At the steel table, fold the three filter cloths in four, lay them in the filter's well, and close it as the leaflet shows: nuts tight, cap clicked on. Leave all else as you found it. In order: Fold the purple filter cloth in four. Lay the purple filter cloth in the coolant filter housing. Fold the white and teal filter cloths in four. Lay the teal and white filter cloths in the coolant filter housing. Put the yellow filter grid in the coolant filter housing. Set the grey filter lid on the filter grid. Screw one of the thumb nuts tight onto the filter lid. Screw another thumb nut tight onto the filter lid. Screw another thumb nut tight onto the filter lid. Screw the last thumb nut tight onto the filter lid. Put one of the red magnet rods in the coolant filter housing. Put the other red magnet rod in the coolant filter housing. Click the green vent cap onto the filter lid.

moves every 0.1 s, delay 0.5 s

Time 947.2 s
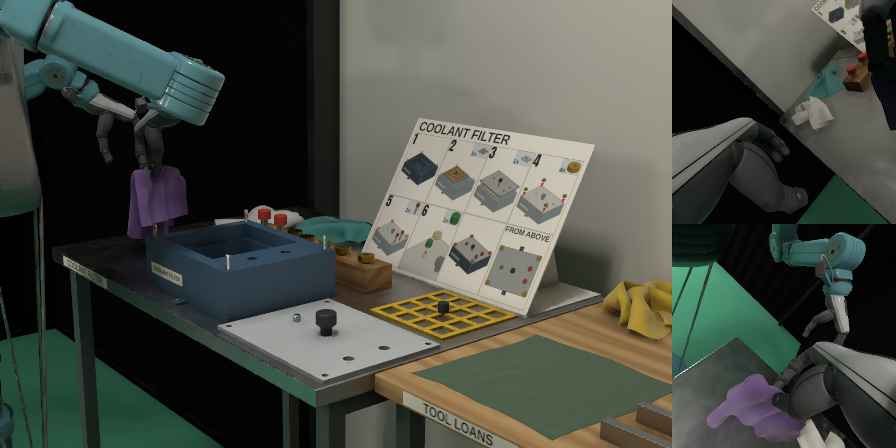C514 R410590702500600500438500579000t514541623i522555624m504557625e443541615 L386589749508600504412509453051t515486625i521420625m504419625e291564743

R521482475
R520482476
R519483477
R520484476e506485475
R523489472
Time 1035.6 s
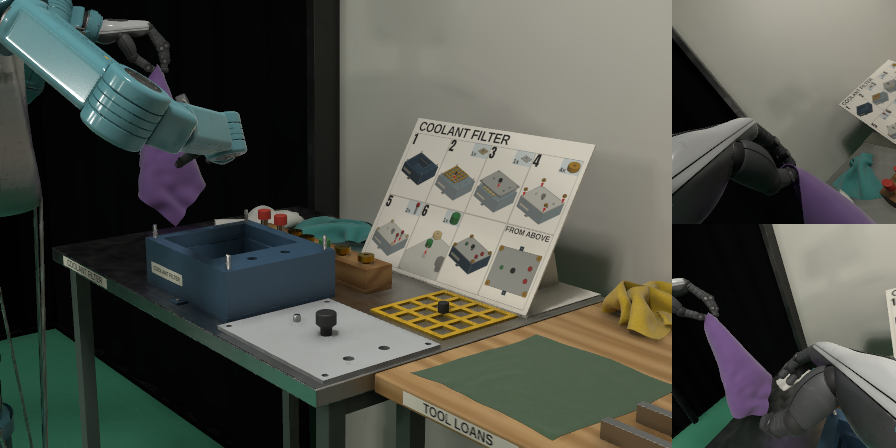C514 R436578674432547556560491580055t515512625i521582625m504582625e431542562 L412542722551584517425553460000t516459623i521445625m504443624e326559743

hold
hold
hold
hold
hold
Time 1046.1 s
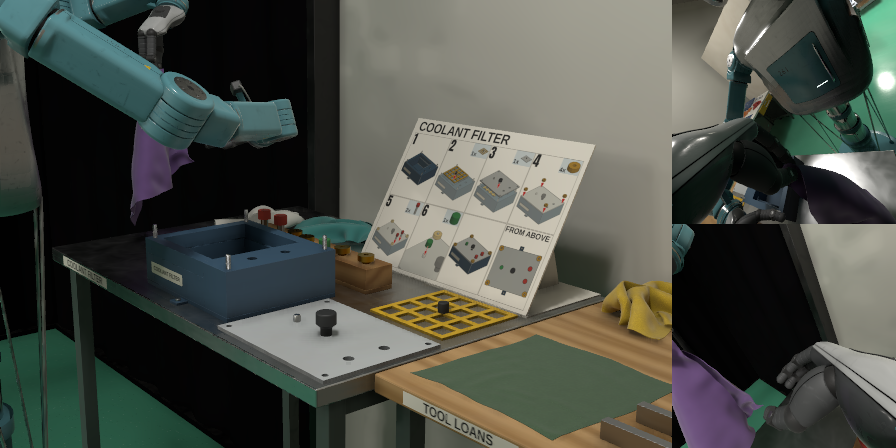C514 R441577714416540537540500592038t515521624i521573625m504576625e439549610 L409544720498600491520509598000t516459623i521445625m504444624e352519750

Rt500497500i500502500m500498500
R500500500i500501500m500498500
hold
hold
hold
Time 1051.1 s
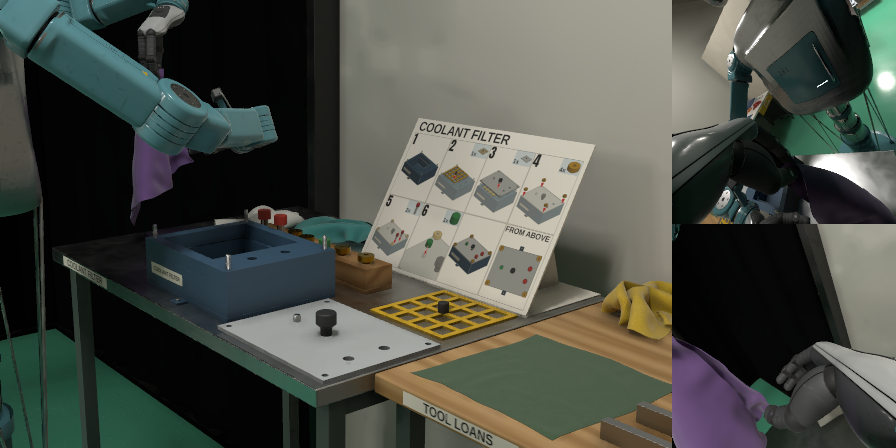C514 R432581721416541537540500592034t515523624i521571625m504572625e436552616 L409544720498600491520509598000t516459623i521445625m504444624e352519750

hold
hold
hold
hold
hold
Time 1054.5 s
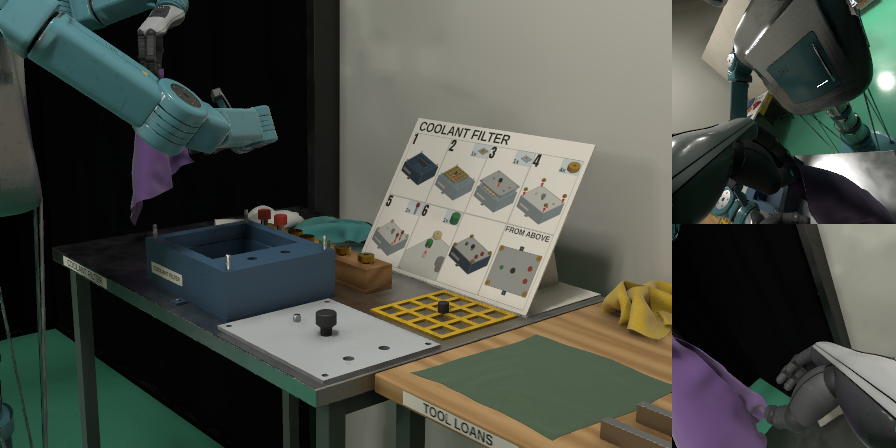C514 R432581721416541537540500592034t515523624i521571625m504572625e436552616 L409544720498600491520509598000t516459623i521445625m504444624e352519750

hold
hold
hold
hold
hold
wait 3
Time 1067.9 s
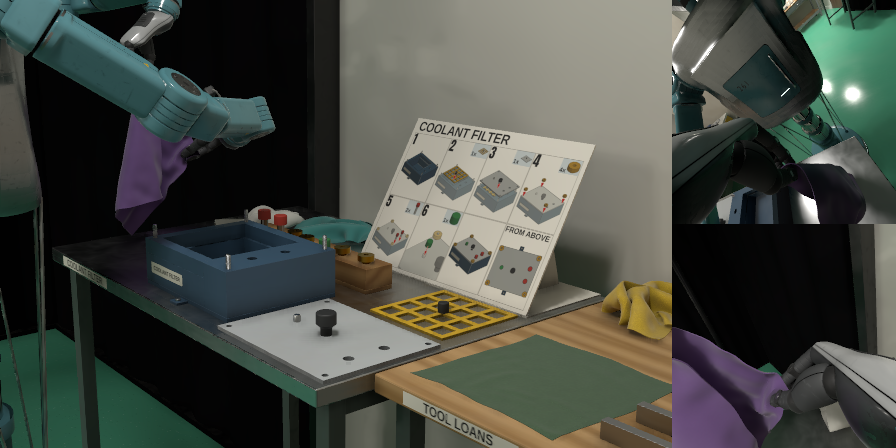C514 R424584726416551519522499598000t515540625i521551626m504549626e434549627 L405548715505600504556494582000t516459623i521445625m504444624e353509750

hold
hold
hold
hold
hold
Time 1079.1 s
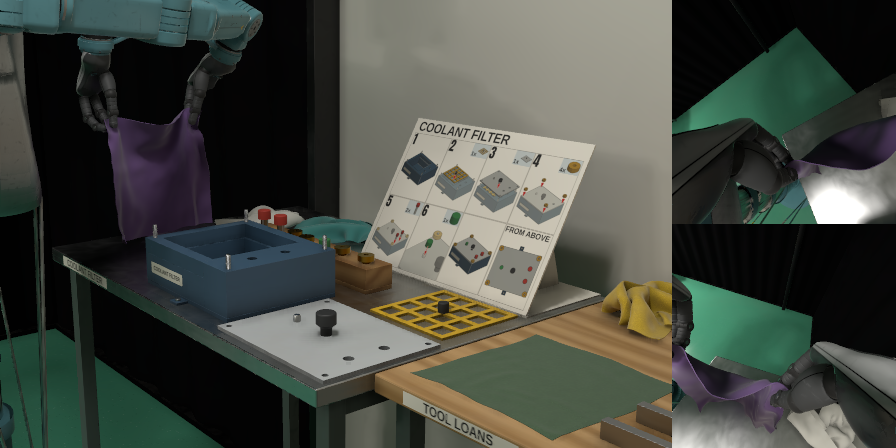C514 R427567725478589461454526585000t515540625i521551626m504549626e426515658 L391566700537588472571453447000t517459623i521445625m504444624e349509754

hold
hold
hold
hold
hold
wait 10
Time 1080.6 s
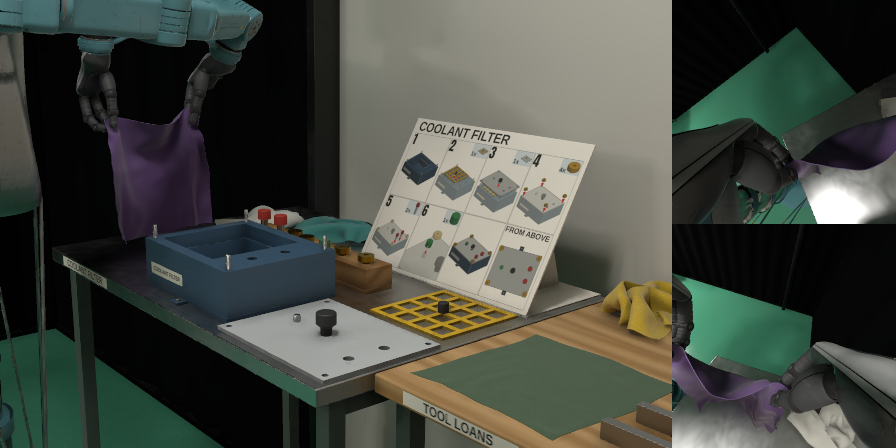C514 R427567725478589461454526585000t515540625i521551626m504549626e426515658 L391566700537588472571453447000t517459623i521445625m504444624e349509754

hold
R500502502502498498500 L498502499
R499503503504497496500 L496504498500501500500
R499503503505496496500 L496505498500502500500
R500503503505496496500 L496505497500502500500
R500504503504496496500 L495505497500502500500
R499504503504497496500 L495505497500502500500
R499503503504497496500 L495504498500502500500
R500503503504497496500 L496504498
R500502502503497498500 L498503499500501500500
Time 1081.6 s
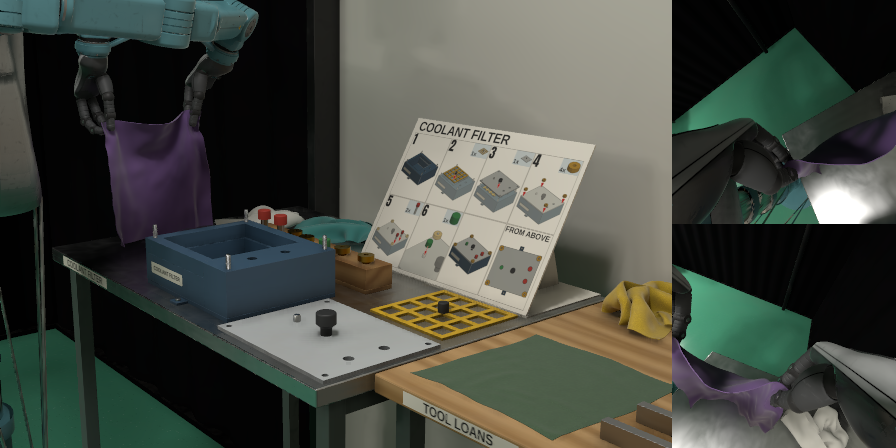C514 R427568726483592465452524585000t515540625i521551626m504549626e428515656 L390567699537588471570453446000t517459623i521445625m504444624e349510754

R500501501501499499500 L499501499
hold
R500500500500500500500
hold
hold
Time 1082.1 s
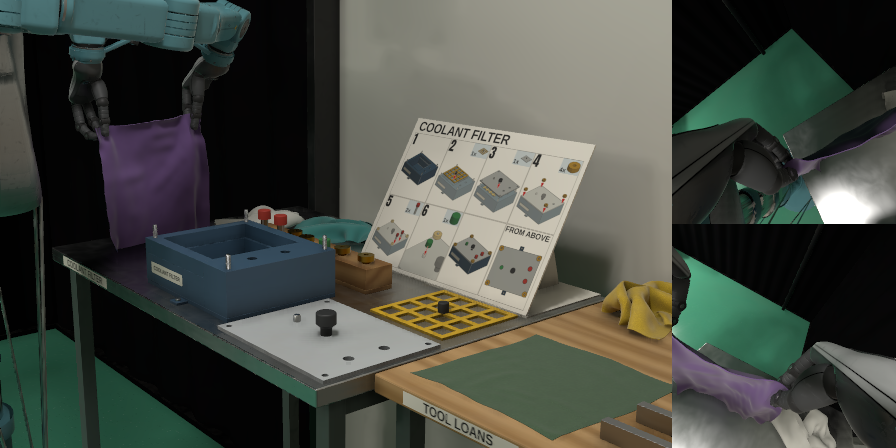C514 R427570728493596471448521583000t515540625i521551626m504549626e430516654 L388570698536588470568453444000t517459623i521445625m504444624e349511754

hold
hold
hold
hold
hold
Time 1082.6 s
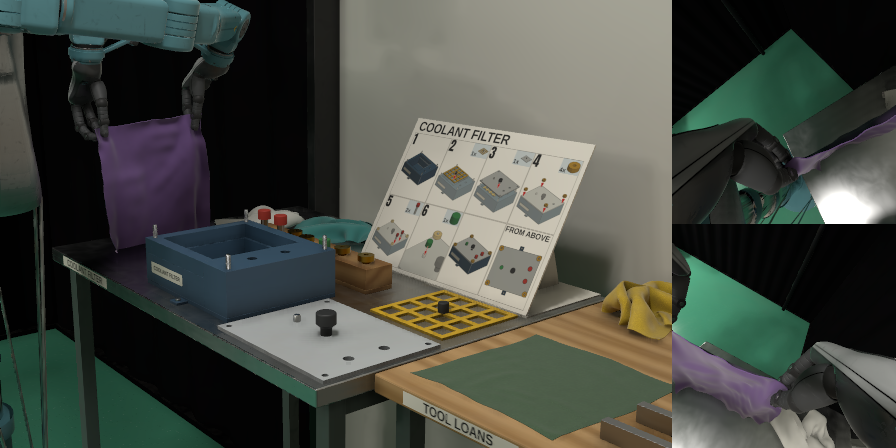C514 R427570728493596472448520583000t515540625i521551626m504549626e430517654 L388570697536588470568453444000t516459623i521445625m504444624e349512754

hold
hold
hold
hold
hold
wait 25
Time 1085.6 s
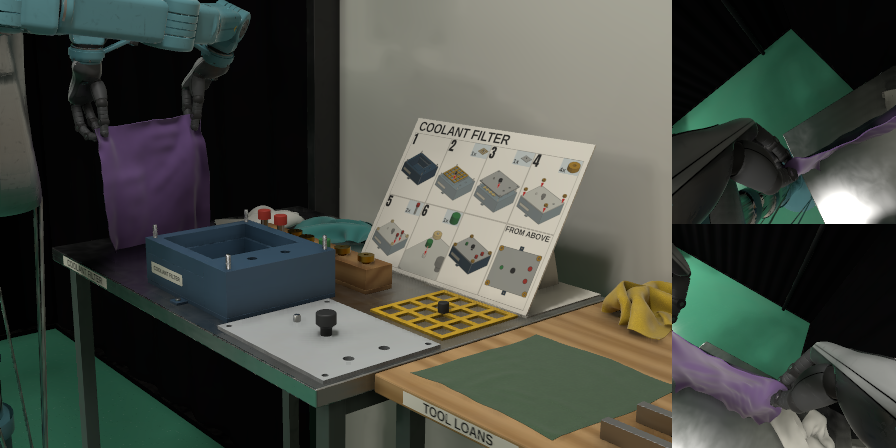C514 R427570728493596472448520583000t515540625i521551626m504549626e430517654 L388570697536588470568453444000t516459623i521445625m504444624e349512754

hold
hold
hold
hold
hold
hold
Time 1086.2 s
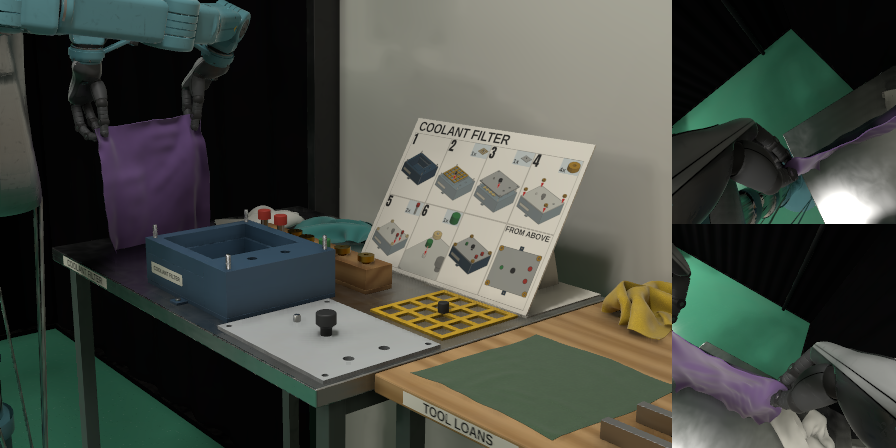C514 R427570728493596472448520583000t515540625i521551626m504549626e430517654 L388570697536588470568453444000t516459623i521445625m504444624e349512754

hold
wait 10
R499500501 L500500501
R496501505 L497501505
R493502509 L493502509
R492502511 L491503511
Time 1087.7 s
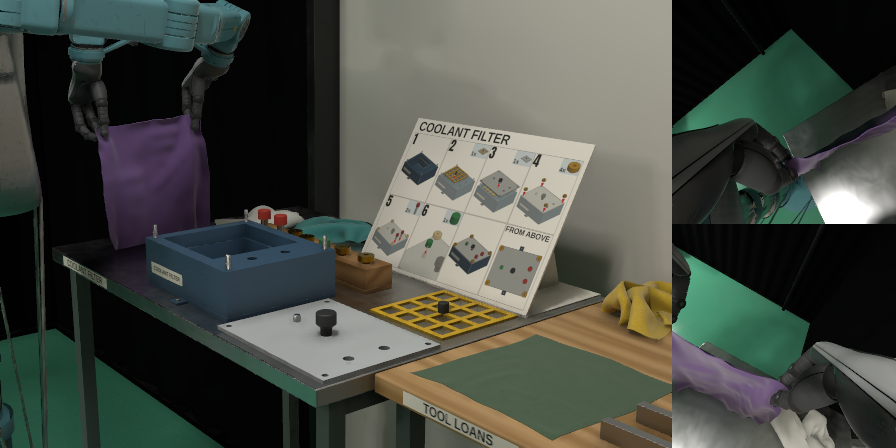C514 R427570728493596472448520583000t515540625i521551626m504549626e430517654 L388570697536588470568453444000t516459623i521445625m504444624e349512754

R491502511 L491502511
R492502511i499487495 L491502511
R492503510 L492503510
R496505506 L496506505
R500508501 L500508500
R503509497 L503509497
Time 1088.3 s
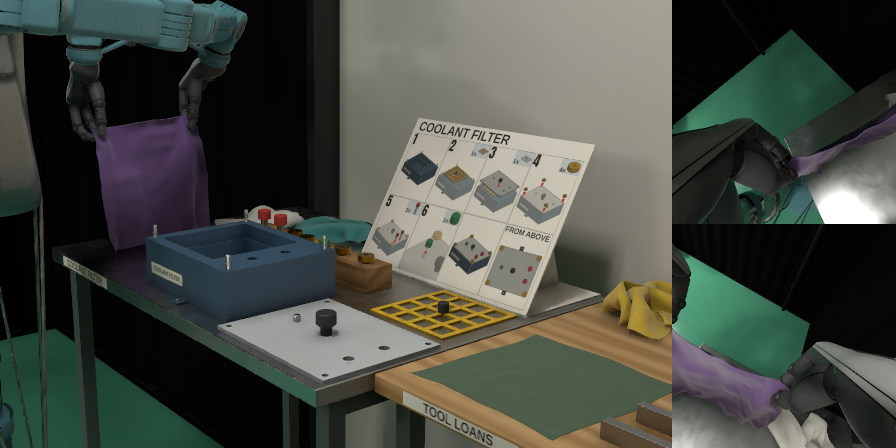C514 R424571731493596472448520583000t515540625i521551626m504549626e427517657 L385571701536588470568453444000t516459623i521445625m504444624e345512757

R504510495 L504509496
R507510492 L506510492
R509510487 L509510487
R512511484e519505483 L512510484
R513511484 L513511484
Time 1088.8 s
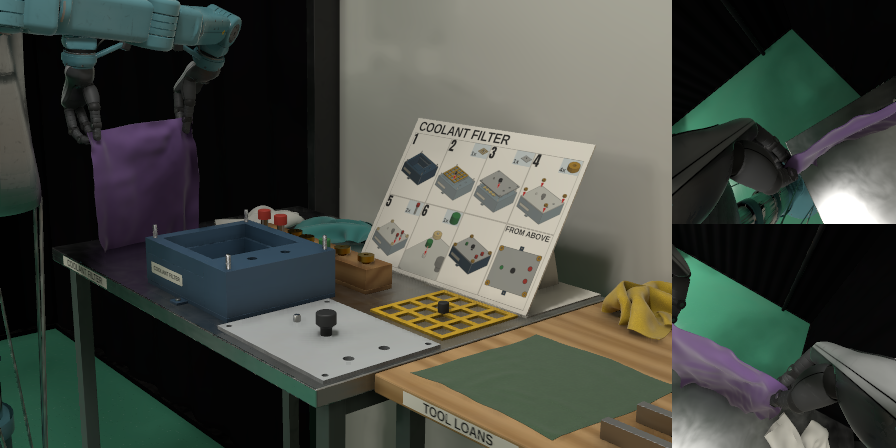C514 R421573735493596472448520583000t515540625i522550626m504549626e420517662 L382573704536588470568453444000t516459623i521445625m504444624e341513759

R513514484 L513514484
R513517483501500501500 L513517483501500500500
R514519482 L513519482
R514519482502500501500 L513519482
R513520483 L513519483500500500500
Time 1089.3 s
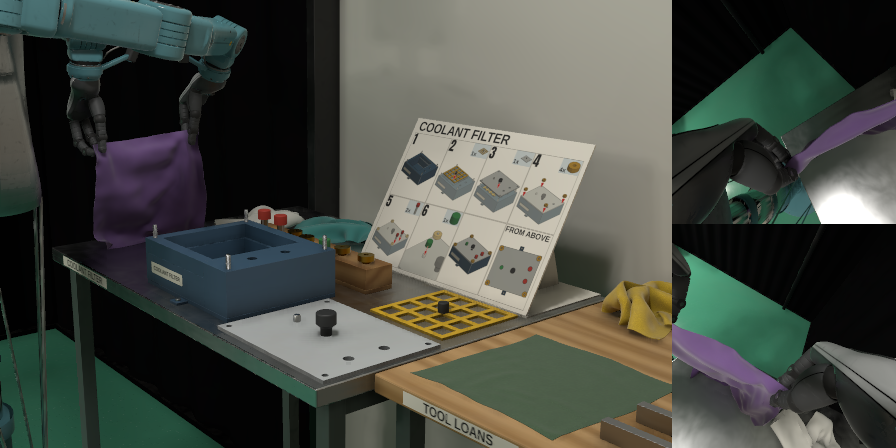C514 R425578730493596472448521583000t515540625i522550626m504549626e427520656 L386578700536588470568453444000t516459623i521445625m504444624e347517755

R513519483501500501500 L513519484
R512519484501500501500 L512519484501500501500
R511518485501500501500 L511518485
R511518486 L511517486
R510518486501500500500 L511517487500500500500
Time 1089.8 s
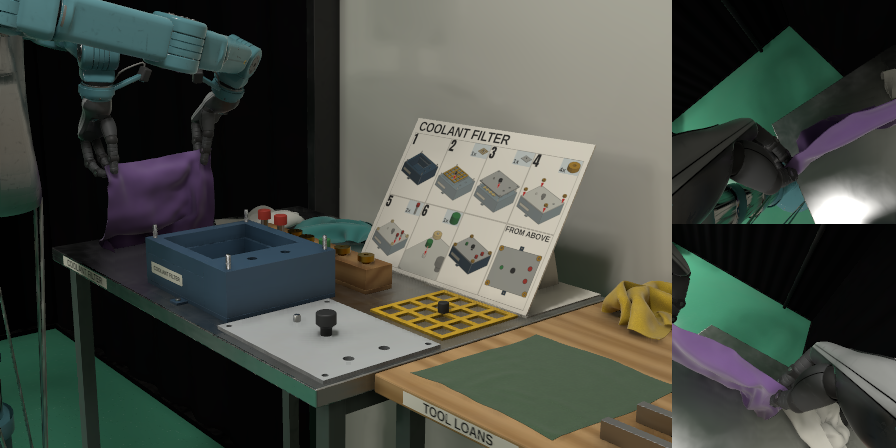C514 R433587720492596474448518583000t515540625i522550626m504549626e434526647 L394588690535589471568454443000t516459623i521445625m504444624e356523746

R511518486 L510518487501500501500
R511518486501500501500 L511518486e504518479
R511518486 L511518485e501524479
R509517487501500501500 L510516487501500500500e500522480
R506511492501500500500 L506510492e500513487
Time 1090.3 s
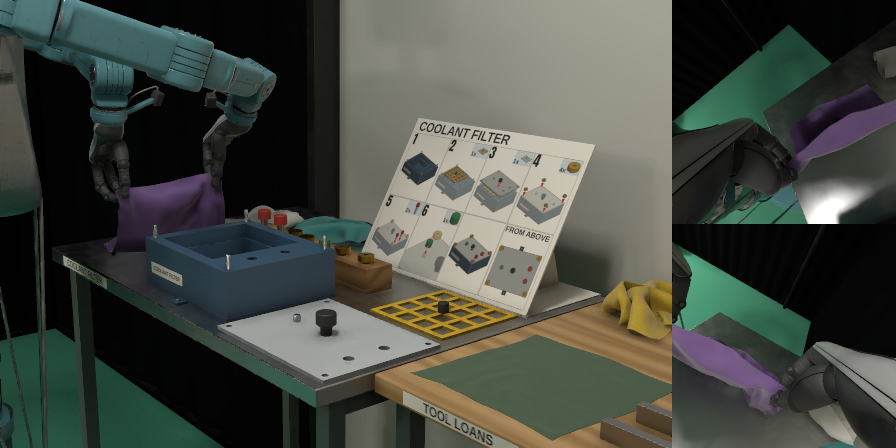C514 R439598712490596475447516583000t515540625i522550626m504549626e437532641 L400598682534590472569456443000t516459623i521445625m504444624e362529735

hold
hold
hold
hold
hold
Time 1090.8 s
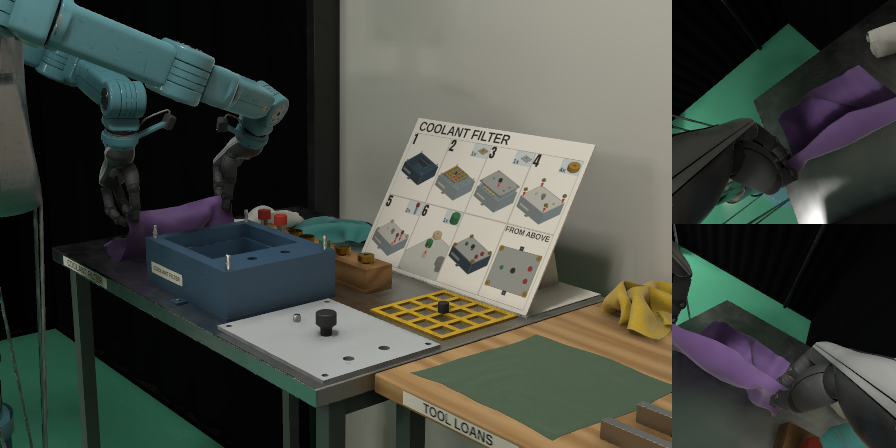C514 R444606706489597477447514584000t515540625i522550626m504549626e437537636 L405606675533590473570457442000t516459623i521445625m504444624e364538724

hold
hold
hold
hold
hold
hold
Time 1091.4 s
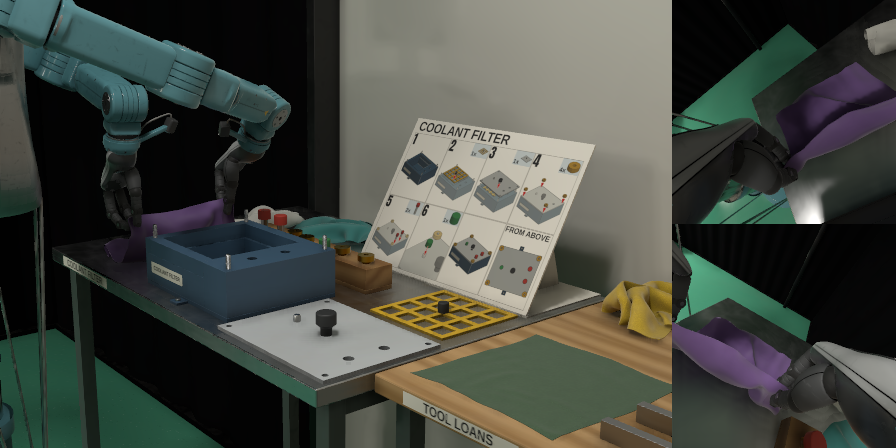C514 R445608704490597477447514584000t515540625i522550626m504549626e437537636 L406608674533591473569458442000t516459623i521445625m504444624e364539723

hold
hold
hold
hold
hold
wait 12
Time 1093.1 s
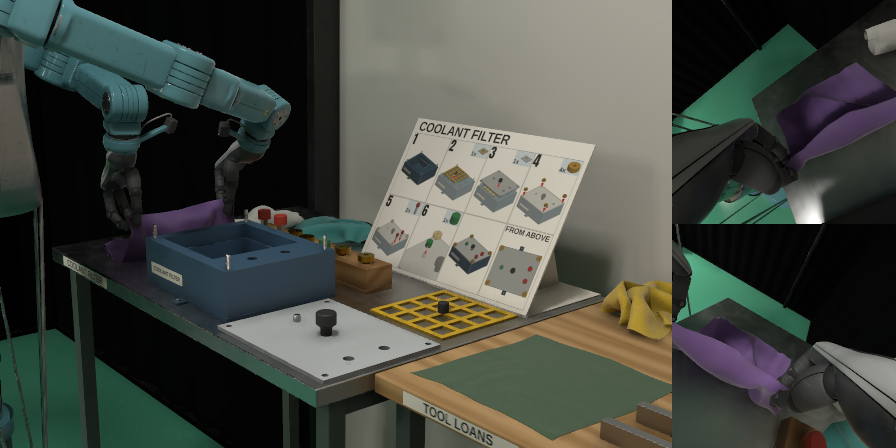C514 R445608704490597477447514584000t515540625i522550626m504549626e437537636 L406608674533591473569458442000t516459623i521445625m504444624e364539723

hold
hold
hold
hold
hold
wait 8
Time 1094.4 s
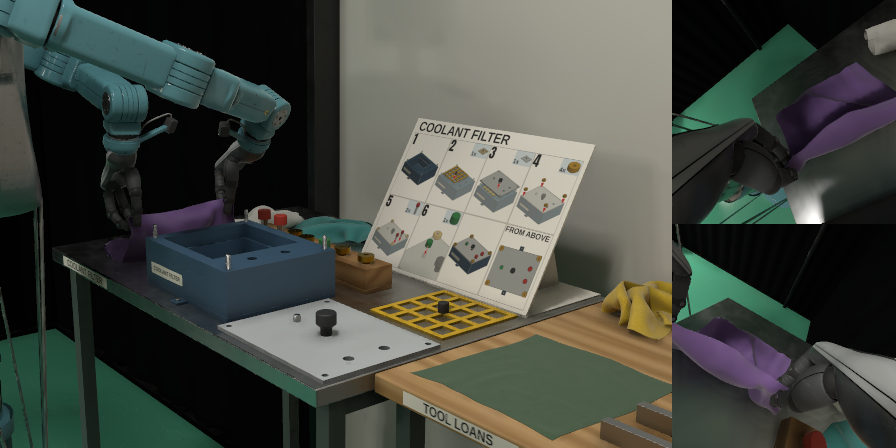C514 R445608704490597477447514584000t515540625i522550626m504549626e437537636 L406608674533591473569458442000t516459623i521445625m504444624e364539723

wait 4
R500499500
hold
Re506501496 L500499500e501504502
Re509503494 Le502507504
Re510506493 Le503508505
Re509507493 Le504508504
R500499500e510509493 Le504510505
Re510510493 Le505511505
Re511512493 Le505512505
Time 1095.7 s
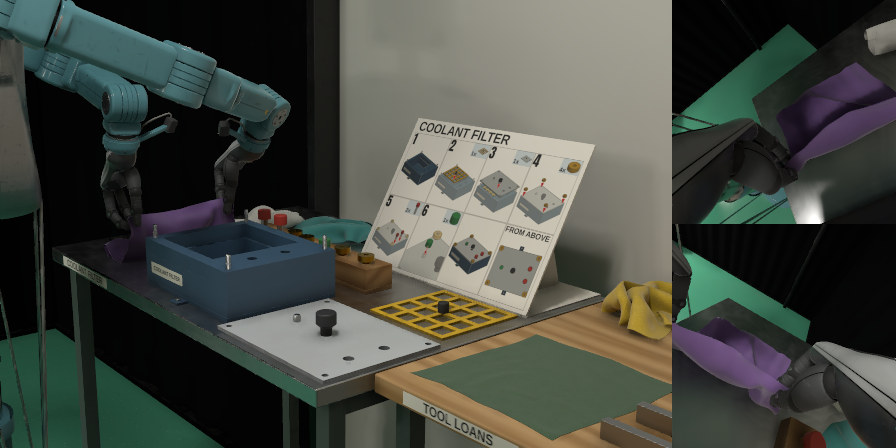C514 R445608704490597477447514584000t515540625i522550626m504549626e438537635 L406608674533591473569458442000t516459623i521445625m504444624e364540723

Re511512493 Le506513505
Re511512493 Le506514505
Re511512494 Le507513505
Re510512495 Le507514505
Re510512495 Le507514504
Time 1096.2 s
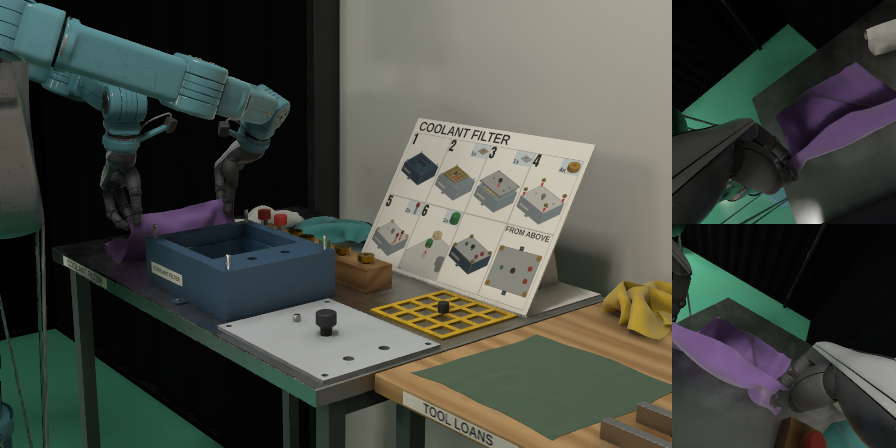C514 R445608704490597477447514584000t515540625i522550626m504549626e443542632 L406608674533591473569458442000t516459623i521445625m504444624e366545726

Re509512496 Le507514503
Re508512497 Le507513503
Re508511497 Le506512503
R500500500e507510498 L500501500e506511502
Re506508498 Le505509502
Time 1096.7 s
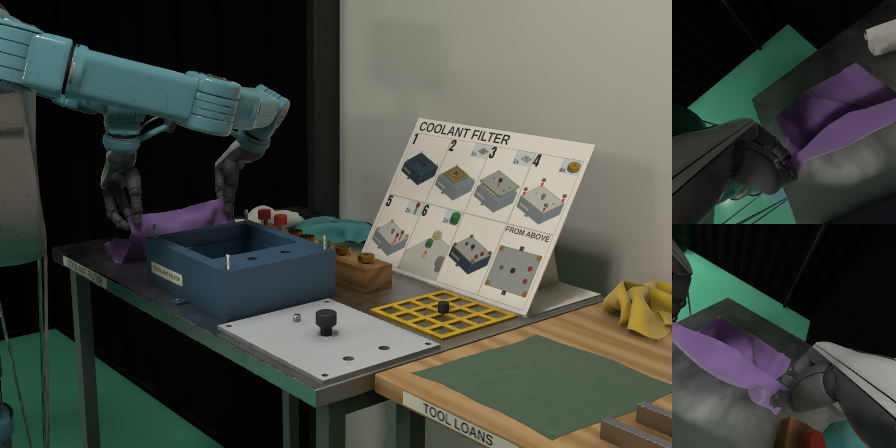C514 R445608704490597478447514584000t515540625i522550626m504549626e449548628 L406608674533591473569458442000t516459623i521445625m504444624e370552729

R500501500e504507499 Le504508501
Re503506499 Le503506501
L500501500
hold
hold
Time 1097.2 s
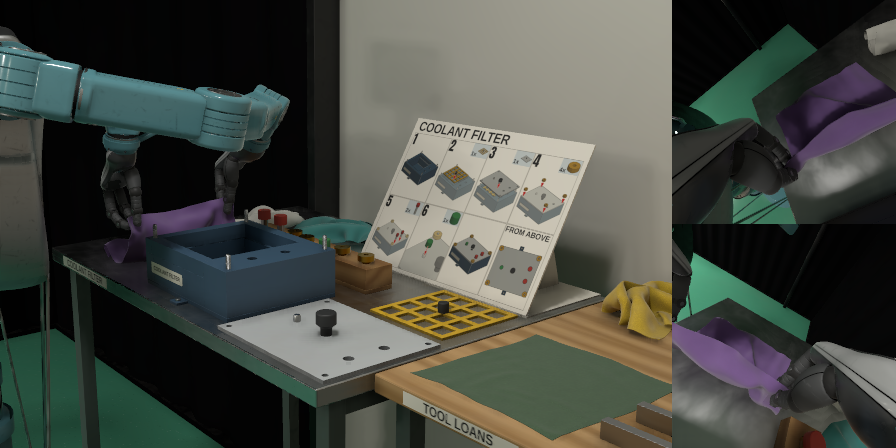C514 R445608704490597478447514584000t515540625i522550626m504549626e454554627 L406608674533591473569457442000t516459623i521445625m504444624e373559730

hold
hold
hold
hold
hold
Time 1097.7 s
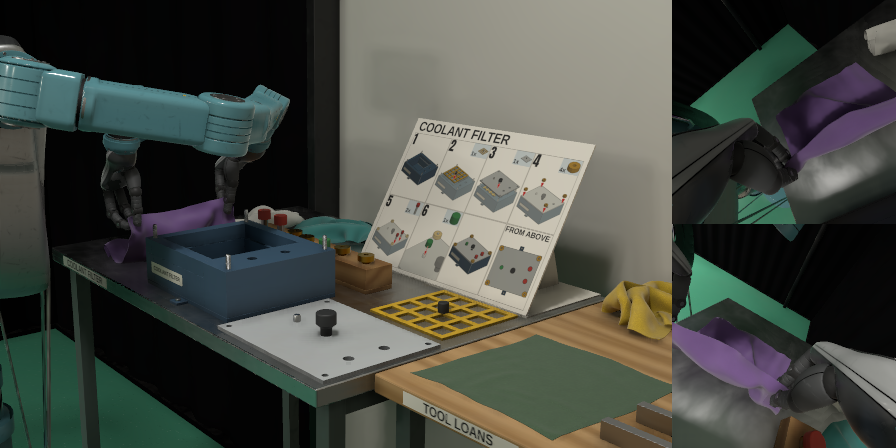C514 R445608704490597478447514584000t515540625i522550626m504549626e455556626 L406608674533591473569458442000t516459623i521445625m504444624e375561731

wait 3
R496503507499500498500 L496503507499500500500e497497510
R492505513499500495500 L493505513498500499500e494492519
R490506517499499493500 L491506517e492489523
R490506517498499493500 L490506517498500498500e491488522
R488510518497500495500 L488509517497500497500e486496525
R486512520496500496500 L486512519496500497500
R484513521495500497500 L484514521496500496500
